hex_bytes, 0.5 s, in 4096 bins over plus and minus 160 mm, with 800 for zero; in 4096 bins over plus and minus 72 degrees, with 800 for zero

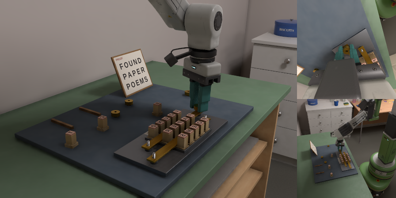R 136 331 811, 0 100 0, 51 0 -86, 22. Base. Camera 385, 0 36 93, 100 0 0

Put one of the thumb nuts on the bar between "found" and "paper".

7F88057F6809802E1FFFF800800800
